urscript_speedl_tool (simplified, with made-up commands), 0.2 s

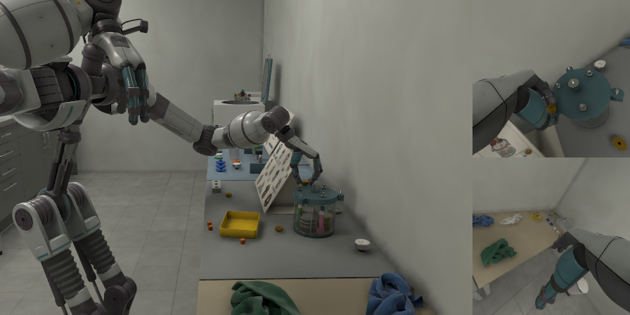R -231 118 903, 0 100 1, 51 1 -86, 119, tips 21 -14 152, 30 130 154, 6 130 155. L 264 449 1494, 0 100 -2, -100 0 0, 23, tips 22 -37 153, 34 -80 154, 9 -82 154. Base. Camera 1417, 0 24 97, 100 -1 0

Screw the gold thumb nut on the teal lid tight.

right: speedl(in_tool([0.000, 0.000, 0.000, 0.00, 0.00, 0.00]), a=5)
right: rq_move(0)
right: set_thumb([0.000, 0.000, 0.000])
right: set_index([0.000, 0.000, 0.000])
right: set_middle([0.000, 0.000, 0.000])
left: speedl(in_tool([0.002, -0.001, -0.006, 0.01, -0.01, -2.07]), a=5)
left: rq_move(204)
left: set_thumb([-0.011, 0.013, 0.000])
left: set_index([0.001, -0.005, 0.001])
left: set_middle([0.000, 0.006, 0.000])
set_base([0.000, 0.000, 0.00])
